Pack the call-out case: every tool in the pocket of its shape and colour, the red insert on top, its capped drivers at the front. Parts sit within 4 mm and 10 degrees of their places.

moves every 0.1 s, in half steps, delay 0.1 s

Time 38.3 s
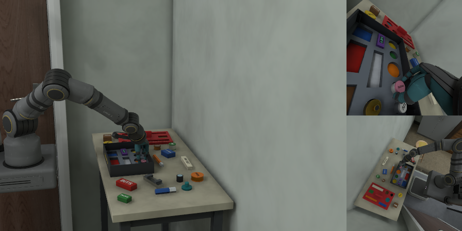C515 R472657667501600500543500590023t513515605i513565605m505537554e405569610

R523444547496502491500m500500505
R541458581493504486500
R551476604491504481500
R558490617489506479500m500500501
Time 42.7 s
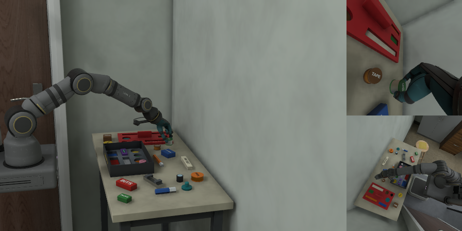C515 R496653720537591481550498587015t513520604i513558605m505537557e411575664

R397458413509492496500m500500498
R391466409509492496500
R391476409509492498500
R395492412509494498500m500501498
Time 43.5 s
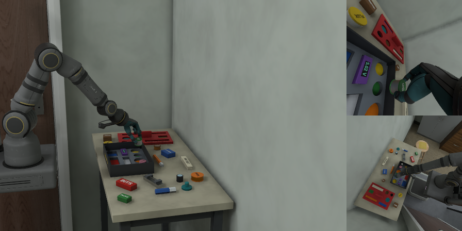C515 R464647694542590494542487590015t513520604i512558605m505538553e391551642

R499532498
hold
hold
hold
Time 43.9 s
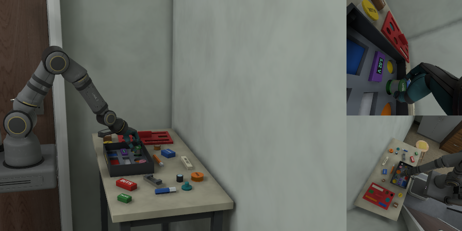C515 R464655694543590493542487590015t513520604i512558605m505538553e396554644

R502506501
R502512501499502498500
R500514500
hold
R499504498501500498500
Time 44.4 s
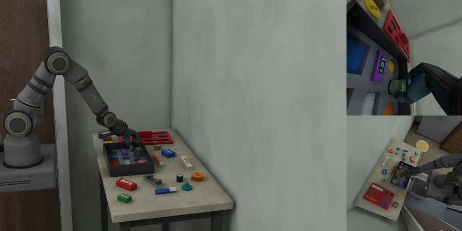C515 R464657694543590492543487589015t513520604i512558605m505538553e397554646

R499504496
R501506498496500501500
R502508501490500506500
R503510505483500508500
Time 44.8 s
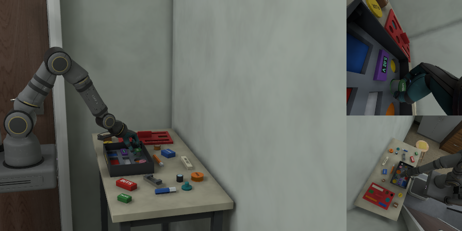C515 R464658694544590492543487589015t513520604i512558605m505538553e397555646

R505512505481500509500
R503508505484500506500
R501504502
R500500500498500501500
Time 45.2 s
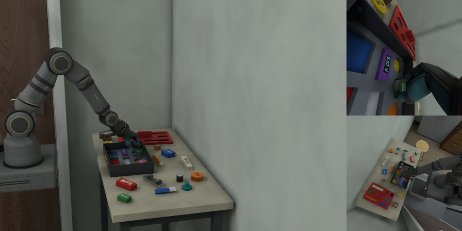C515 R464660695539590483543498590015t513520604i512558605m505538553e397555650

hold
hold
hold
Rt500508498i502491498
R501500498t500503500i501497500
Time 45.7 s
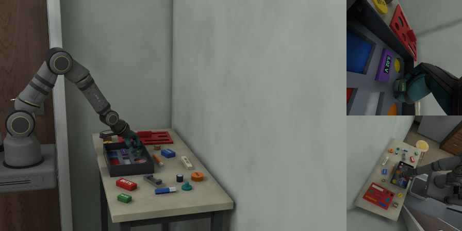C515 R464660695539590482543500590015t513520604i512558605m505538553e397556651

Rt500499500i500501500
Rt500499500i499501500
R500496500t500498500i499502500
R500492500t500498500i500502500
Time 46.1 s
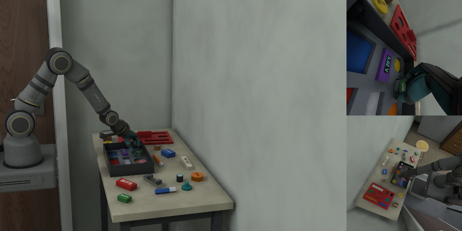C515 R464660695539590482543500590018t513518604i513559605m505538553e397556651

R495476505503502505500t500494500i500506500m500500501
R489460512506506510500t500488500i500512500m500499505
R475450524511514521500i500510500m500498506
R461450537517522531500t500494500m500499506
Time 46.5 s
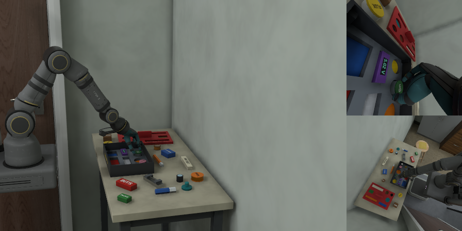C515 R463657696536591483544499590026t513512605i512565606m505537554e395554650

R449458546522528541500m500500505
R443468553528532544500
R440478557533532546500m500501503
R438486556536532545500
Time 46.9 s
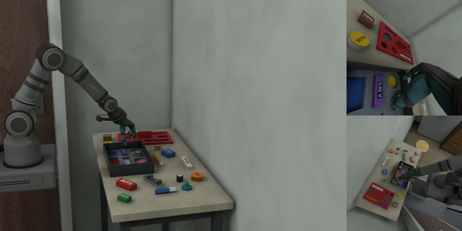C515 R455650703514599490558500582035t513506605i512572606m505536561e390551647

R438492554539532541500m500500501
R436500554539534539500
R436508554542534538500
R436514554542532536500
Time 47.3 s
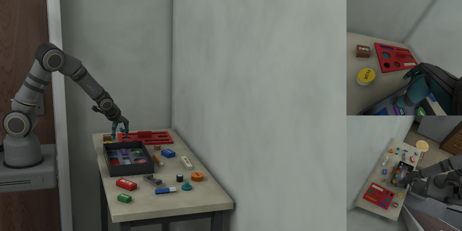C515 R442648714489598513573499568035t513506605i512572606m505537563e391551644

R442522547539528531500
R450526541535524524500
R466532528526518517500
R479530517518512511500
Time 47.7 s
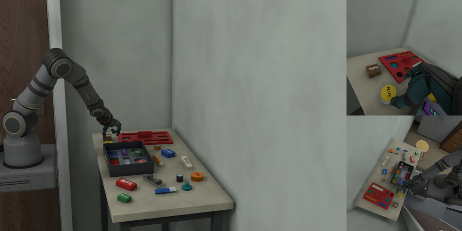C515 R431651724475589539584500554035t513506605i512572606m505537563e401557637

R490522508
R495510503504502501500
hold
hold
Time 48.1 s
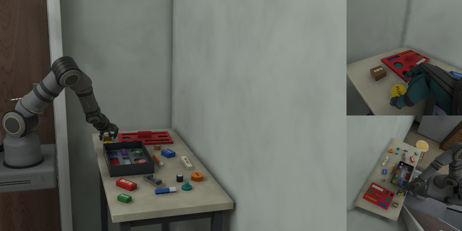C515 R428655727473584547587500549035t513506605i512572606m505537563e407563635

hold
R501510498
R501518498
R500526500
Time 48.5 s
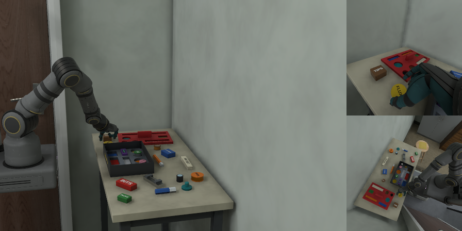C515 R428656727474584547587500549035t513506605i512572606m505537563e408563634

R502526501
R502522499
R502516499
hold
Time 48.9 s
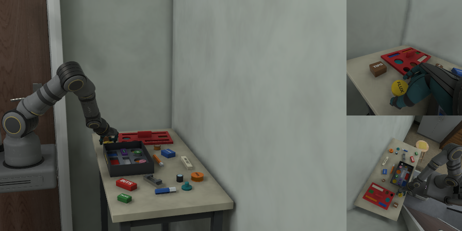C515 R429660727474584547587500549035t513506605i512572606m505537563e411567635

hold
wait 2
Rt500505500i500496500
hold
Ri500496500
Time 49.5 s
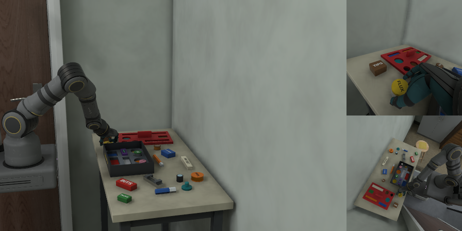C515 R429661727474584547587500549032t513508605i512570606m505537563e412568635

Rt500504500i500495500
Rt500504500i500495500
Ri500495500
Rt499500500
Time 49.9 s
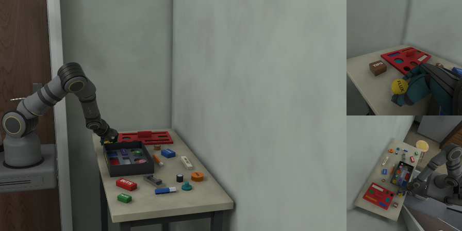C515 R429661727474584547587500549026t513512605i512565606m505537562e412568635

Rt500503499i501495499
Rt500508499i501492499m500500498
Rt501512498i501489498m500500497
R502490499502502501500i501490498
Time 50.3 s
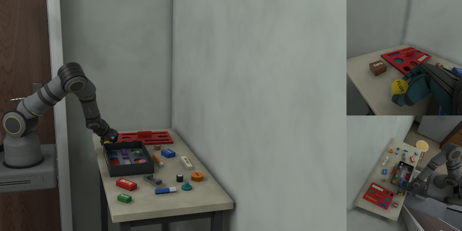C515 R429661727474584547587500549024t513513604i513563605m505537562e412568635

R505470495502506501500t501512498i501489498m500500497
R516452488501516498500m500500497
R531438477501528496500
R547440469501542496500m500500497
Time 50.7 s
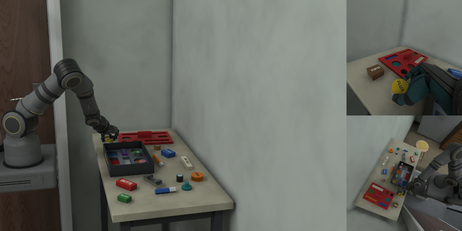C515 R430656726477584549590499544023t513514604i513563605m505537558e409564634

R557446463502550494500
R565458459502556494500
R565468457502560494500m500500498
R567476458500560494500
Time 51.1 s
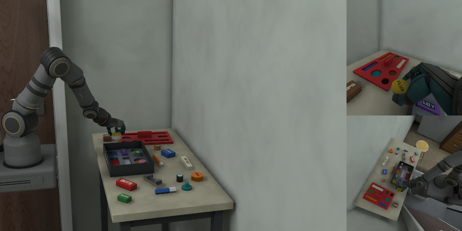C515 R439648720492584554598497519023t513514604i513563605m505537556e398555637

R567482458500560492500
R566490460498560491500m500501498
R566500460498562493500
R557520465497554495500
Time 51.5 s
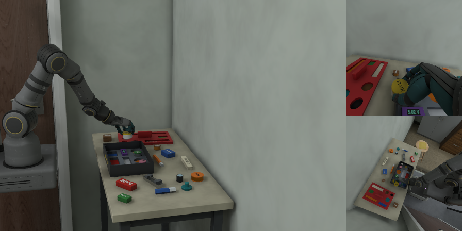C515 R453644712519583552597492478024t513514604i513563605m505537553e393552642

R540546473497538497500
R522560485497522497500e560546514
R510556492
R505540497
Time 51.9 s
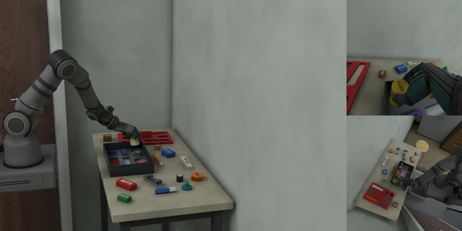C515 R460651708531584545590490457024t513514604i513563605m505538552e401558645

hold
R500506500
hold
hold
R501504498
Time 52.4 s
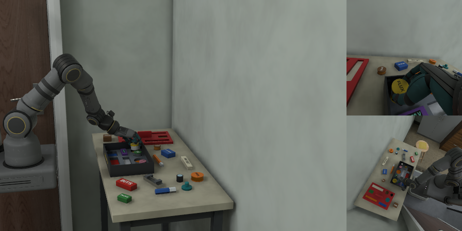C515 R461655708532584545589489457024t513514604i513563605m505538552e406562646

R501510498502498501500
R500512500
R500510500
hold
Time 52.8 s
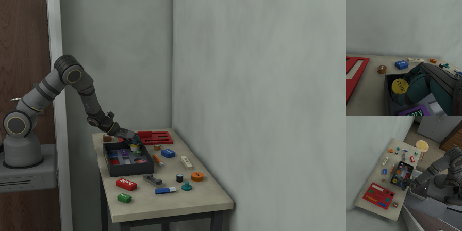C515 R461657708531583546590489457024t513514604i513563605m505538552e407562646

R498504499499500502500
R500504500501500504500
R501508498504500509500
R505512497507500514500
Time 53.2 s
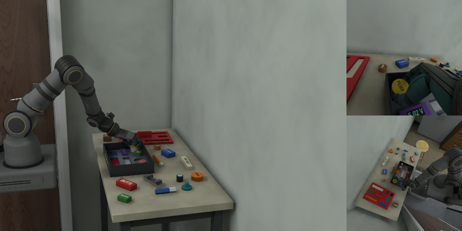C515 R460658708530584546590491457024t513514604i513563605m505538552e407563647

R507514496508500517500
hold
hold
R501500498501500502500
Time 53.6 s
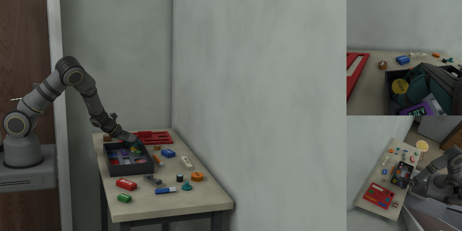C515 R461660707523584549590500457024t513514604i513563605m505538552e408564645

hold
hold
Rt502509499i501492499
Rt500503500i500497500
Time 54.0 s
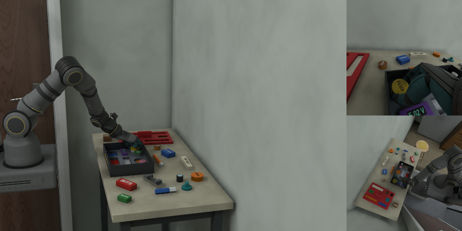C515 R461660707523584549590501457024t513514604i513563605m505538552e408564644

Rt500499500i500501500
Rt499499500i500501500
R501496498t500498500i500502500
R501492498t500498500i500502500
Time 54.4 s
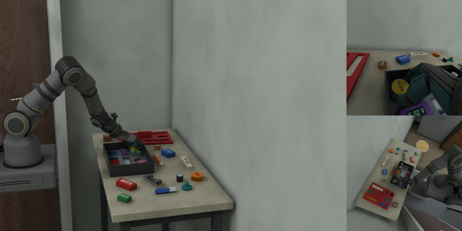C515 R461660707523584549590501457027t513512604i512565605m505538552e408564644

R500474500t500496500i500504500
R499452502t500497500m500500501
R491430510498496501500t500499500m500499505
R481420524495490503500
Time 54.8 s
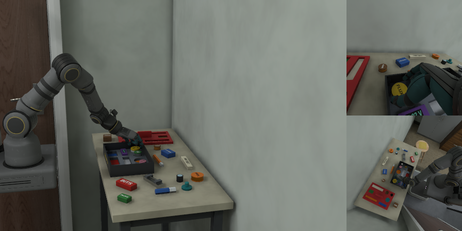C515 R461655708523584549590501457031t513509604i512569605m505538553e405561644

R458436551488480505500m500500505
R436460578482470506500m500500505e478486519
R423482596478464507500m500500505
R418494600478462507500
